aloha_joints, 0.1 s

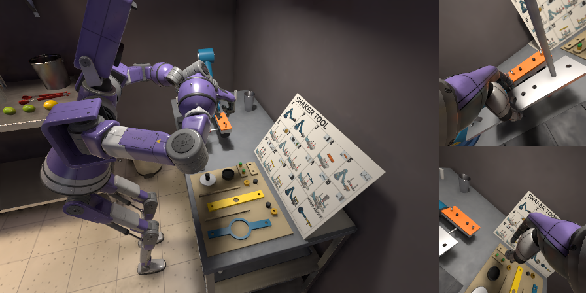R joints 117 37 -71 116 65 -92 64, 505 -63 307, 0 0 -100, 99 17 0, 11, tips 15 29 124, 15 65 125, 6 43 74, -10 40 66. L joints 74 65 -50 133 47 -83 60, 455 214 169, 0 0 -100, -100 1 0, 50, tips 15 -14 125, 24 -79 125, 7 -79 126, -10 -42 56. Torso joints 433. Base. Camera 303 -792 796, 19 73 -65, 97 -25 -1
[1.299, 1.134, -0.880, 2.329, 0.823, -1.448, 1.039, 0.52, 0.015, -0.014, 0.125, 0.024, -0.079, 0.125, 0.007, -0.079, 0.126, -0.010, -0.042, 0.056, 2.038, 0.654, -1.238, 2.022, 1.135, -1.613, 1.123, 0.11, 0.015, 0.029, 0.124, 0.015, 0.065, 0.125, 0.006, 0.043, 0.074, -0.010, 0.040, 0.066, 0.433, 0.000, 0.000, 0.000]

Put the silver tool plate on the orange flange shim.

[1.424, 0.949, -0.896, 2.197, 0.829, -1.567, 0.999, 0.36, 0.018, -0.050, 0.115, 0.023, -0.060, 0.122, 0.006, -0.059, 0.120, -0.010, -0.042, 0.056, 2.036, 0.656, -1.238, 2.024, 1.135, -1.612, 1.124, 0.11, 0.015, 0.028, 0.124, 0.015, 0.065, 0.125, 0.006, 0.043, 0.074, -0.010, 0.040, 0.066, 0.434, 0.000, 0.000, 0.000]
